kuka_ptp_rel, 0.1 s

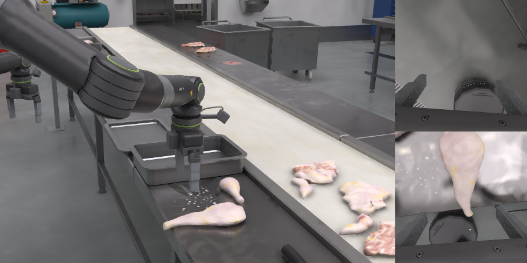R joints -15 68 97 67 -78 51, 327 -565 972, 0 0 -100, -74 -67 0, 110. L joints 44 8 49 10 -92 5, 641 234 922, 0 0 -100, 0 -100 0, 110. Torso joints 878. Camera -651 -1046 1455, 86 40 -32, 42 -91 1

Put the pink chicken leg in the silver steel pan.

R: PTP_REL {A1 0.04, A2 -1.58, A3 -0.53, A4 -1.42, A5 -0.02, A6 -0.57}
R: GRIP(70.0)
